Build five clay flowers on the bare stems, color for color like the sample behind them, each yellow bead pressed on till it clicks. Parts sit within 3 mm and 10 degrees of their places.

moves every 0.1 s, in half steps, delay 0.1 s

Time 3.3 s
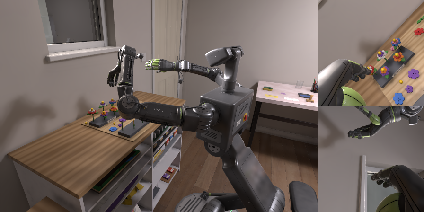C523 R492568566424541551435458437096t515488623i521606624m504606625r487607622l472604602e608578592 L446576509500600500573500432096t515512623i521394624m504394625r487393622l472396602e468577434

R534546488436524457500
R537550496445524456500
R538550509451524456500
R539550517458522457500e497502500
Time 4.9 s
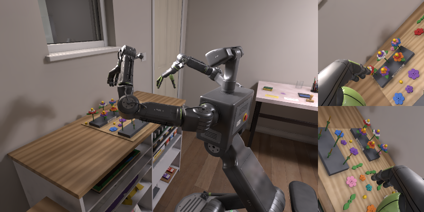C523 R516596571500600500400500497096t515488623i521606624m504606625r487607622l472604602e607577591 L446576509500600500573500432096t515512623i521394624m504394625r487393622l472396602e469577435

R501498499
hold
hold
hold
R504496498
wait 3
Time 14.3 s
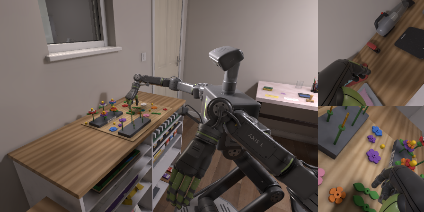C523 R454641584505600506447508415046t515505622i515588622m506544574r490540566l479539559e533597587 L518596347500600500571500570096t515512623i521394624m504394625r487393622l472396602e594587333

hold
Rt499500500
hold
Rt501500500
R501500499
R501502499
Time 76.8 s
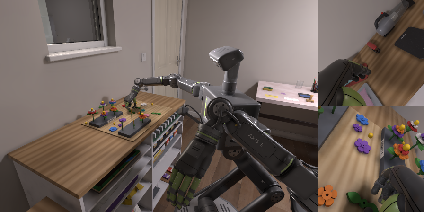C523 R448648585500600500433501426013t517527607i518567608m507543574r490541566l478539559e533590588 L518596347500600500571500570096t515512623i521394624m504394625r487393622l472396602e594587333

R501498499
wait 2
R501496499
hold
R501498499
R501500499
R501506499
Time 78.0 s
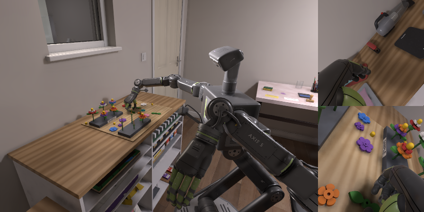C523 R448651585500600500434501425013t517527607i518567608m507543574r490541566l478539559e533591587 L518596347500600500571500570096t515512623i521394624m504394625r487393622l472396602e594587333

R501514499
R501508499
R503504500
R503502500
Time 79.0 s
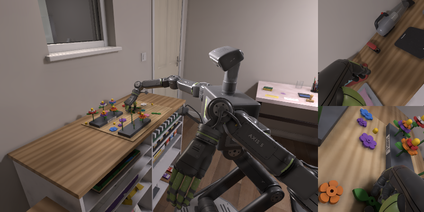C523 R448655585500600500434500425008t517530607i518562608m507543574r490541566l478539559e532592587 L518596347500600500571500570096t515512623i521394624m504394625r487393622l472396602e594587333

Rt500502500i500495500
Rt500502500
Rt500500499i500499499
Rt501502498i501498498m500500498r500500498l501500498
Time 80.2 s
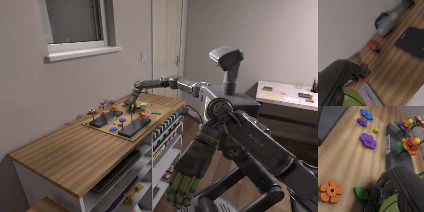C523 R449655585501600500434501425003t518533606i518559607m507543567r490540560l479540554e532592587 L518596347500600500571500570096t515512623i521394624m504394625r487393622l472396602e594587333

R501458490500504500500
R504440481500510500500m500501499r499501499l500501499
R510426463500518500500
R512420443500526500500
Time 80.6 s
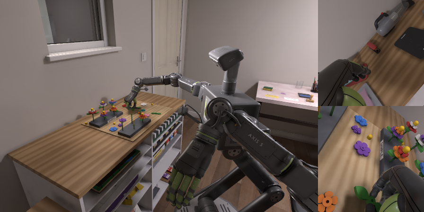C523 R449646582501600501430501429003t518533606i518559608m507544565r490542558l478541553e535588589 L518596347500600500571500570096t515512623i521394624m504394625r487393622l472396602e594587333

R513424430499534501500
R516434424499536501500
R517442423500538500500
R516450422500538500500
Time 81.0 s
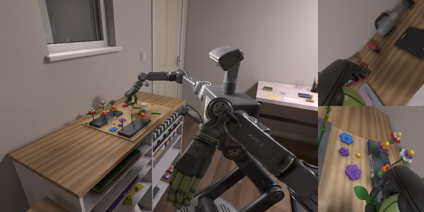C523 R452631568500600501415500448003t518533606i518559608m507544565r490542558l478541552e545583593 L518596347500600500571500570096t515512623i521394624m504394625r487393622l472396602e594587333

R515456423499538501500e506480500
R515462423497538500500e493474493
R515466423499538499500
R517472423500538500500
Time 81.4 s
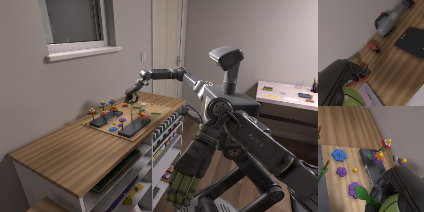C523 R455622552499600501403500474003t518533606i518559608m507544565r490542558l478541552e546579593 L518596347500600500571500570096t515512623i521394624m504394625r487393622l472396602e594587333

R516474424500538500500
R515480423500538500500
R515484423500538500500
R516490424500538500500e449454455
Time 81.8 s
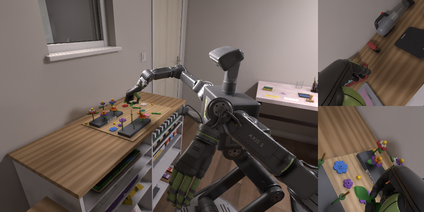C523 R458617535499600502400499501003t518533606i518559608m507544565r490542558l478541552e539573589 L518596347500600500571500570096t515512623i521394624m504394625r487393622l472396602e594587333

R515498426499538499500
R515508426499538499500
R515526429500536500500
R514542436500532500500
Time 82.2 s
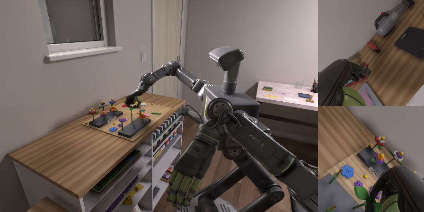C523 R461618519499600502404499529003t518533606i518559608m507544565r490542558l478541552e528565578 L518596346500600500571500570096t515512623i521394624m504394625r487393622l472396602e594587333

R510554457500524500500e455498449
R505558480500514500500e471508470
R503544494
R503528500
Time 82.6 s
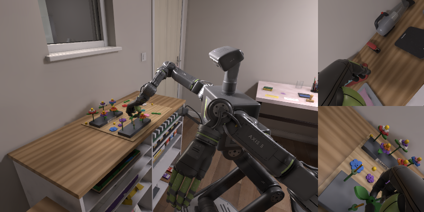C523 R462629511499600503410498543003t518533606i518559608m507544565r490542558l478541552e518564567 L518597346500600500571500570096t515512623i521394624m504394625r487393622l472396602e594587333

hold
R503502503
hold
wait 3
R502500504
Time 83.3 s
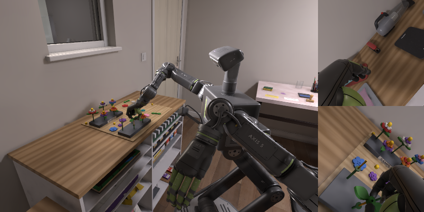C523 R462632511499600503410498543003t518533606i518559608m507544565r490542558l478541552e517566567 L518596346500600500571500570096t515512623i521394624m504394625r487393622l472396602e594587333

hold
R502498504
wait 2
R500500503501500501500
R500502503504500501500
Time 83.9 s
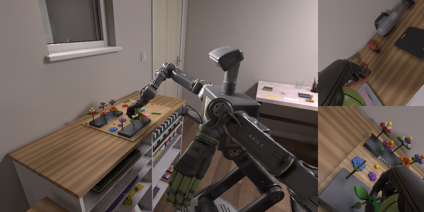C523 R462632511499600503410498543003t518533606i518559608m507544565r490542558l478541552e517566567 L518596346500600500571500570096t515512623i521394624m504394625r487393622l472396602e594587333

R501504501504500501500i501495497
R501504501
R501506501
R501506501
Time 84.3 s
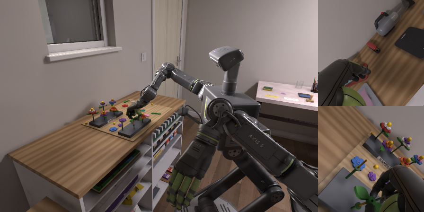C523 R462633511498600506410496543003t518533606i518559607m507544565r490542558l478541552e516566566 L518596346500600500571500570096t515512623i521394624m504394625r487393622l472396602e594587333

R501504501
hold
hold
hold
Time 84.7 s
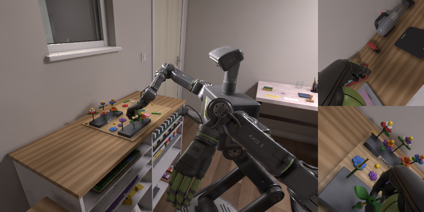C523 R462634511498600506410496543003t518533606i518559607m507544565r490542558l478541552e516566566 L518596346500600500571500570096t515512623i521394624m504394625r487393622l472396602e594587333

R501506501t499504499i501494497
R501514501t500507497i502491495m500500499
R501520501r500501499l500500499
R503522503t501508496i502490495
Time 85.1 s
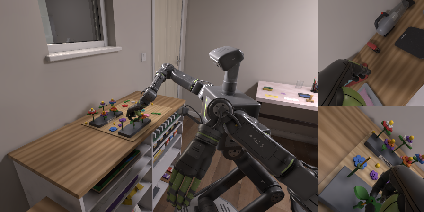C523 R462636511498600505410496543003t517533606i519558607m507544564r490542557l478541552e515568566 L518596346500600500571500570096t515512623i521394624m504394625r487393622l472396602e594587333

R503520503m500501499r500501499
R501518501
R501514501
R501508501t500506497i501492496
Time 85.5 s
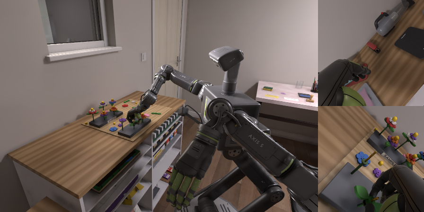C523 R462640511498600506410496543003t518533606i519558608m507545563r490543557l478541551e514569566 L518596346500600500571500570096t515512623i521394624m504394625r487393622l472396602e594587333

R503504503t500502499i500497499
Rt500499500i500501500
Rt500496500i500503500
Rt500494501i500505499
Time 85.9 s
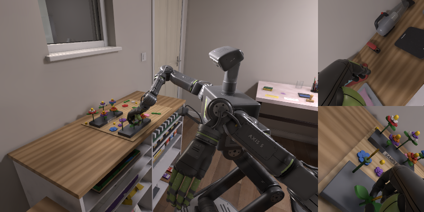C523 R462641511498600505410496543004t518533606i518559608m507545563r490543557l478541551e514570566 L518596346500600500571500570096t515512623i521394624m504394625r487393622l472396602e594587333

Rt500496500
Rt500499500i500503500m500499503r500499502l500500501
Rm500498507r500498504l501497503
Ri499501501m500498507r501497505l501498505
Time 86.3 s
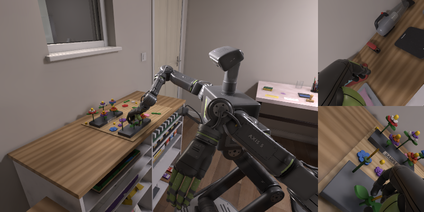C523 R462642511498600505410496543011t518528607i518564607m507545565r490542558l478541552e514570566 L518596346500600500571500570096t515512623i521394624m504394625r487393622l472396602e594587333

Rm500500506r500499506l500499503
Rt499500500m500500504l500500502
Rr500501503l501500502
Rm499500502r500500502l501500502
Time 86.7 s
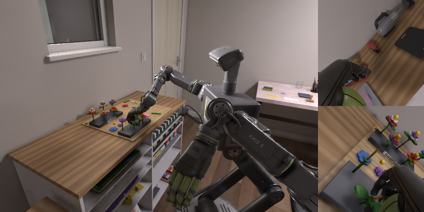C523 R462642511498600505410496543011t518528607i517565608m507544572r490540564l478539556e514570566 L518596346500600500571500570096t515512623i521394624m504394625r487393622l472396602e594587333

R501496501
R501488501m500500501l500500502e501488496
R501476501t499495500i499506500
R500456503500498500500t498487501i498513500
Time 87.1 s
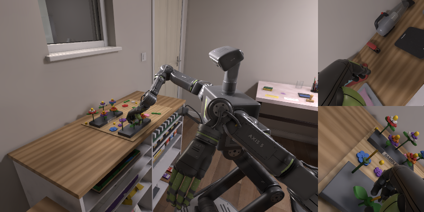C523 R462640511498600506410496543011t517528607i517565608m506543574r490540566l479539559e514569566 L518596346500600500571500570096t515512623i521394624m504394625r487393622l472396602e594587333

R497438506500494500500i499512499
R492430514500482500500t499493500
R488432524500470500500t500498499
R484446532499462499500
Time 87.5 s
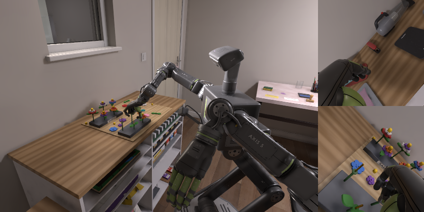C523 R461626514498600506405496531030t515516607i516578607m506543574r490540566l479539559e521565571 L518596346500600500571500570096t515512623i521394624m504394625r487393622l472396602e594587333

R483460530499460499500e541500541
R481472532497462500500
R483478530499462501500
R483482530500460500500
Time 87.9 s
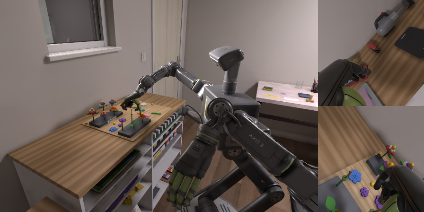C523 R457620519498600504400498506030t516516607i516578607m506543574r490540566l479539559e527565578 L518596346500600500571500570096t515512623i521394624m504394625r487393622l472396602e594587333

R483484530500460500500
R483488530499462499500
R481492529499462499500
R481494529500460500500
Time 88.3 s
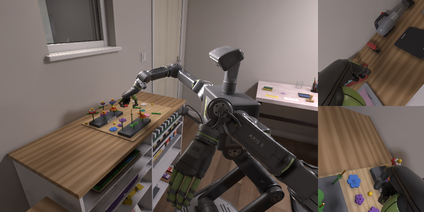C523 R452617526498600502403499474030t516516607i516578607m506543574r490540566l479539559e533570584 L518596347500600500571500570096t515512623i521394624m504394625r487393622l472396602e594587333

R481498532500460500500
R483500530499462501500
R483504530500462500500
R483506530500460500500
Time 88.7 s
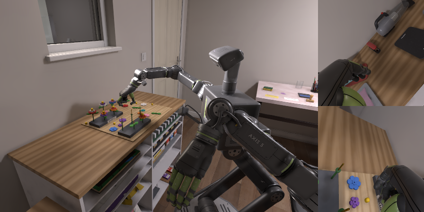C523 R449617531498600501413499451030t516516607i516578607m506543574r490540566l479539559e533573585 L518596347500600500571500570096t515512623i521394624m504394625r487393622l472396602e594587333

R481508529500460500500e486510492
R481512529500462500500e483508489
R481516529501462499500
R481522529500460500500
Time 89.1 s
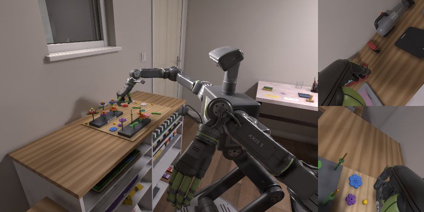C523 R445620537499600500431500428030t516516607i516578607m506543574r490540566l479539559e530576584 L518596347500600500571500570096t515512623i521394624m504394625r487393622l472396602e594587333

R483528530500460500500
R483536530500460500500
R484544529501462499500
R484562529501462499500
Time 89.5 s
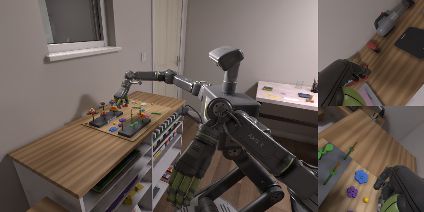C523 R440627543500600500455500411030t516516607i516578607m506543574r490540566l479539559e523581579 L518596347500600500571500570096t515512623i521394624m504394625r487393622l472396602e594587333

R484576526500466500500
R489578520501476501500
R495568511501484501500
R499548507e485518483
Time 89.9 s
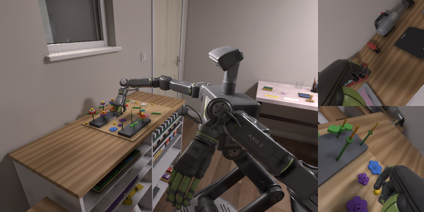C523 R437642548501600500475500403030t516516607i516578607m506543574r490540566l479539559e514589570 L517596347500600500571500570096t515512623i521394624m504394625r487393622l472396602e594587333

R502530504
R503510503
hold
R500498500
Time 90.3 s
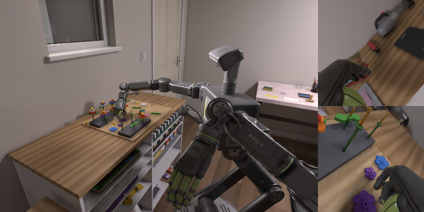C523 R437648548500600500477500403030t516516607i516578607m506543574r490540566l479539559e513592568 L518596347500600500571500570096t515512623i521394624m504394625r487393622l472396602e594587333

hold
hold
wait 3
R503496500
hold
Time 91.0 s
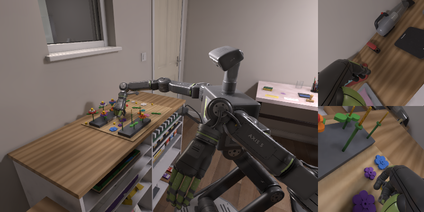C523 R437648548500600500477500403030t516516607i516578607m506543574r490540566l479539559e513592568 L518596347500600500571500570096t515512623i521394624m504394625r487393622l472396602e594587333

hold
hold
R501506501
R501516501
R503522500
